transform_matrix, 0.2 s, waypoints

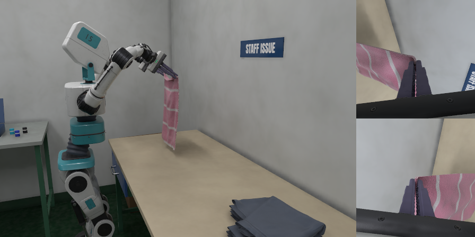R 570 -110 1316, 80 0 -60, -60 0 -80, 5. L 570 121 1316, 74 -37 -56, 60 0 80, 4. Base. Camera -21 -1814 1441, 33 92 -21, 94 -34 -2
right matrix: 0.003 -0.601 0.799 0.570 -1.000 -0.003 0.001 -0.110 0.002 -0.799 -0.601 1.316; gripper: 0.005
left matrix: 0.300 0.604 0.739 0.570 0.928 -0.003 -0.374 0.121 -0.223 0.797 -0.561 1.316; gripper: 0.004
base: 0.000 0.000 0.000

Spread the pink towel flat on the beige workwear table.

right matrix: 0.003 -0.582 0.813 0.591 -1.000 0.001 0.004 -0.107 -0.003 -0.813 -0.582 1.317
left matrix: 0.306 0.578 0.756 0.591 0.928 -0.003 -0.373 0.125 -0.213 0.816 -0.537 1.316
